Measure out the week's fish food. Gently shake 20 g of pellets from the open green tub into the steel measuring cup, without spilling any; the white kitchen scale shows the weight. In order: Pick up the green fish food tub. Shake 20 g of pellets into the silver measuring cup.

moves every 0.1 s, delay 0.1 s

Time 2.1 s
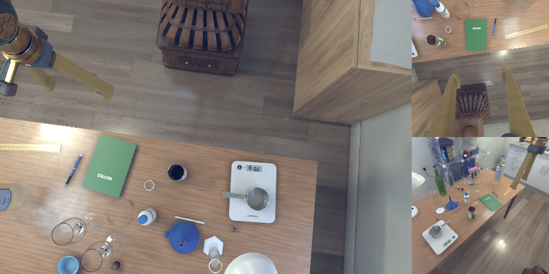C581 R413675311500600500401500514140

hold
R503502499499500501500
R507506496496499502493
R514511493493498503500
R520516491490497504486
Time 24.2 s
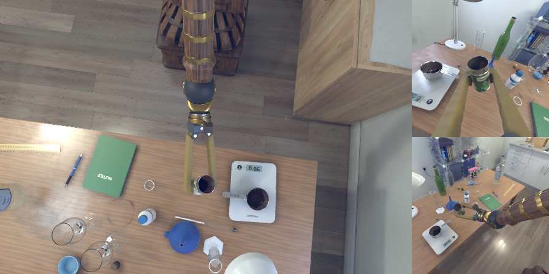C581 R492723243499547412407466483057

R472513515501512486500
R475515513501511487500
R478517511501510489500
R481519509500508491500
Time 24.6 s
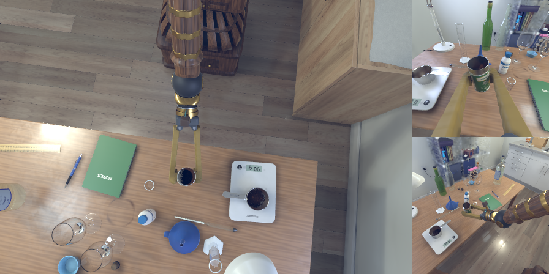C581 R480729250495549413401487499057

R486520507500506493500
R490520505500504495500
R494518503500503498500
R497515502500502499500
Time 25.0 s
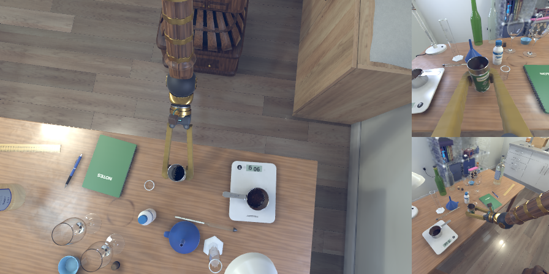C581 R473738253492550414400499508057

R498512501
R499510500
R500509500
R500507500
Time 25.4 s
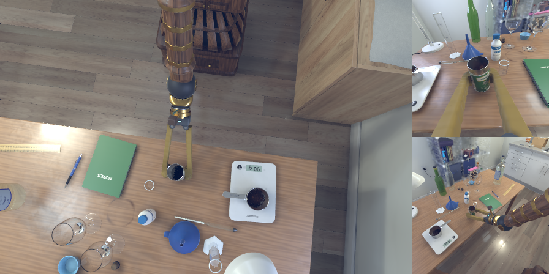C581 R472744253491550414401500510057

hold
hold
R500500500
hold
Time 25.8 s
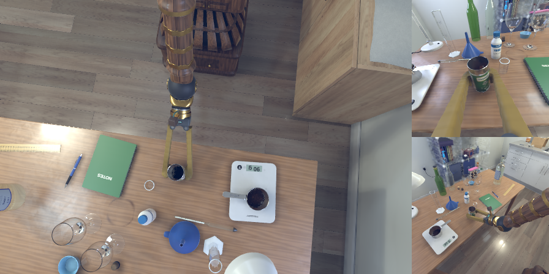C581 R472746253491550414401500510057

hold
R500500500500500500532
hold
hold
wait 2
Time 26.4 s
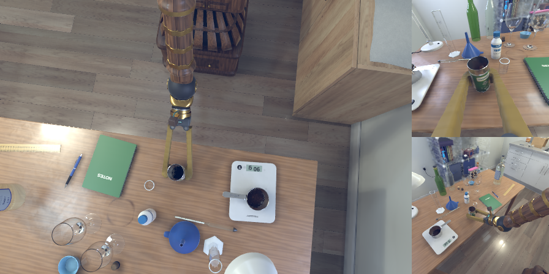C581 R472746253491550414401500510056

hold
hold
hold
hold
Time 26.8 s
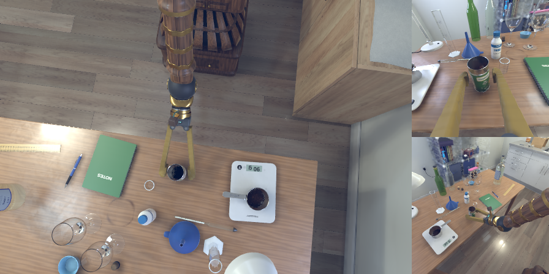C581 R472746253491550414401500510088

hold
R500498502
R501495508
R502490515
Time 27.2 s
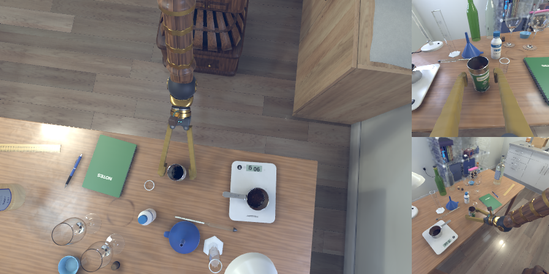C581 R472745254491550414401500510089

R502486522
R502481528500500500540
R503476533500500500540
R504472535500500500540
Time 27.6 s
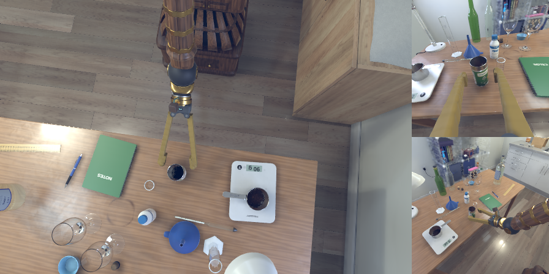C581 R474737266491549414401500510089

R504470534501500499540
R503471530501500499540
R502475525501500500540
R502480519500500500540
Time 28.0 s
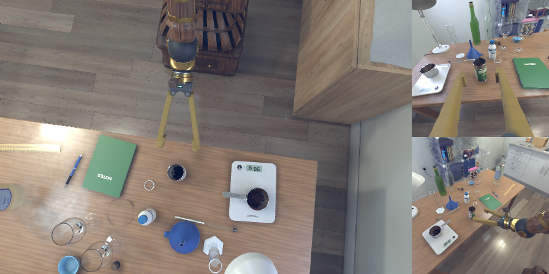C581 R475726278491550414401500510102

R501486513500500500533
R500492508
R500496503
hold
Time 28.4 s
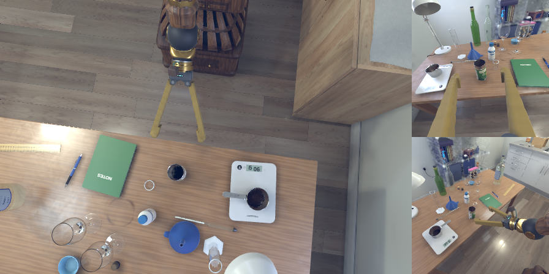C581 R475721283491550414400500510138

hold
hold
hold
hold
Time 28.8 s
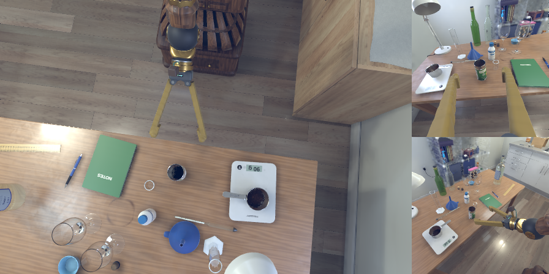C581 R475721283491550414400500510140

hold
hold
hold
hold
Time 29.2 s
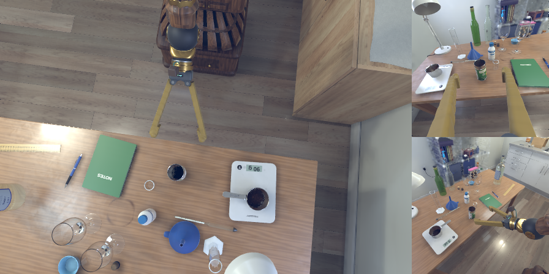C581 R475721283491550414401500510140

done
